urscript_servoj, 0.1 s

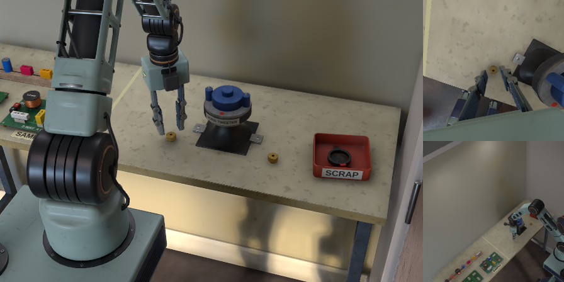R joints -7 40 -2 105 2 34 -34, 512 50 53, 0 0 -100, 62 -79 0, 37. Torso joints 376. Base. Camera -527 -402 944, 72 24 -64, 30 -95 -2
servoj([-0.1282, 0.7049, -0.0304, 1.8408, 0.0316, 0.5959, -0.5851])
rq_move(187)
set_torso([0.376])
set_base([0.000, 0.000, 0.0000])

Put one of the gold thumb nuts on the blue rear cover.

servoj([-0.1264, 0.7369, -0.0278, 1.8394, 0.0318, 0.5638, -0.5852])
set_base([0.000, 0.000, 0.0001])
